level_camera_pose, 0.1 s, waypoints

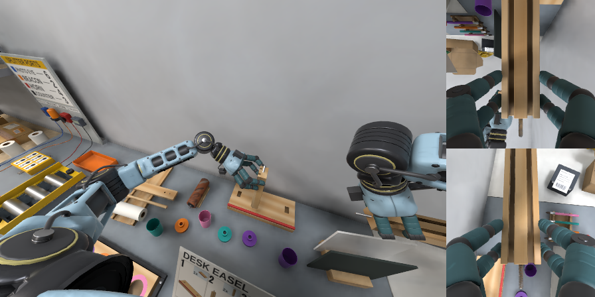R 366 338 144, 55 82 -14, -26 1 -97, 41, tips 19 -28 130, 19 29 131, -19 29 131, -19 -29 131. L 123 409 311, 85 41 -34, 37 0 93, 42, tips 19 29 130, 19 -29 131, -19 -29 131, -19 29 131. Base. Head 22 41. Camera 700, 0 66 75, 100 0 0
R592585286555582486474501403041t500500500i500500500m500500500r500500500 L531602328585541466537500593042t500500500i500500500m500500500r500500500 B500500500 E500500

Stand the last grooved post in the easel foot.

R592585286555582486474500403026t500521493i500465485m500465486r500534486 L558610330585542467536500593027t500483496i500531489m500531488r500470489
